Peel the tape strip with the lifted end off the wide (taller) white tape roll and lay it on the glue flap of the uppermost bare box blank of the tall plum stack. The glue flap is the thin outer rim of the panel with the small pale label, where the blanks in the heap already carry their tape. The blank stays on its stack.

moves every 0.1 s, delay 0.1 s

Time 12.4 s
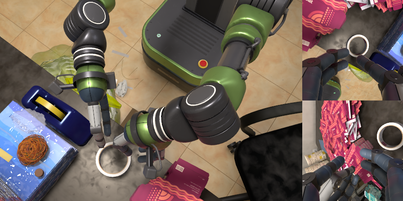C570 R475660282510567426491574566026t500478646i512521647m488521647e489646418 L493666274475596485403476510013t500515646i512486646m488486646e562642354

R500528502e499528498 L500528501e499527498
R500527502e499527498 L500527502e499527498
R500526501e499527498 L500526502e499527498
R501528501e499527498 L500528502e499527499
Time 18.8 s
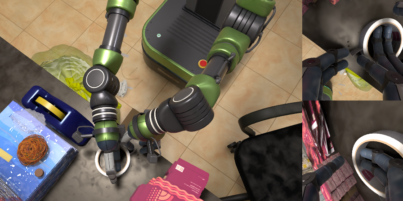C570 R477703267510568427491574567027t500478646i512522647m488521647e487656402 L491703285477596482403476492013t500516646i512486646m488486646e564681366

L499507499t500495500i500504500m500504500
L498504498t500495500
L497501498t500495500i500505500m500505500
Ri500499500m500500499 L496499499t500495500i500505500m500505500
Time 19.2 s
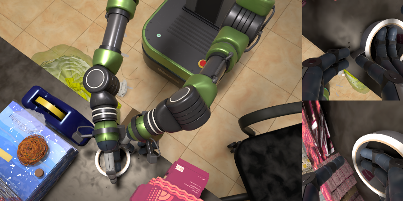C570 R477703267510568427491573567027t500478646i512522647m488522647e487656402 L491705284477596482403476491006t500512646i512488646m488488646e564681367

L496499499t500495500i500505500m500505500
L497499500t500496500i500505500m500505500
L497500500t500499500i500501500m500501500
Lt500496498i500503499m500503499
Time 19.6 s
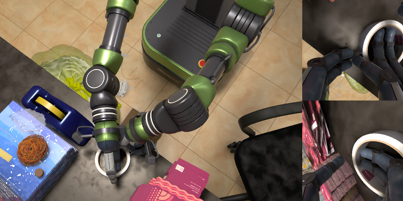C570 R477703267510568427491573567027t500478646i512522647m488522646e487656402 L490705284477596481403475491000t500506645i512494647m488494647e563681366

Lt500496498i500503499m500503499
Lt500497499
L500499501i500502499m500502499
Rm500499500
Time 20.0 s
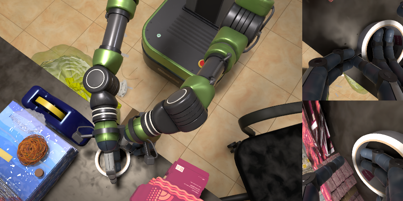C570 R477703267510568427491573567027t500478646i512522647m488522646e487656402 L490705284477596481403475491000t500504645i512495646m488495646e563680366

hold
Ri500498500
Li500502499
Lt500497499m500502499
